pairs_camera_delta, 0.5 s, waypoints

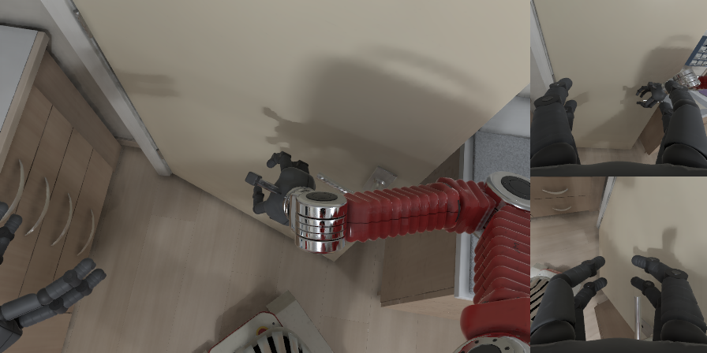R 15 9 865, -26 -23 94, 45 -89 -9, 37, tips 18 -26 147, 18 27 147, -18 27 147, -18 -26 147. L -276 86 586, 52 -74 42, 85 43 -29, 126, tips 18 74 147, 18 -74 147, -18 -74 147, -18 74 147. Camera 1915, 1 -31 -95

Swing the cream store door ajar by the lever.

R: position x=-2 y=+0 z=-1 rotation rx=+0.1 ry=-0.1 rz=+0.0 thumb thumb_x=+0 thumb_y=+0 thumb_z=+0 index index_x=+0 index_y=+0 index_z=+0 middle middle_x=+0 middle_y=+0 middle_z=+0 ring ring_x=+0 ring_y=+0 ring_z=+0 | L: position x=+0 y=+0 z=+0
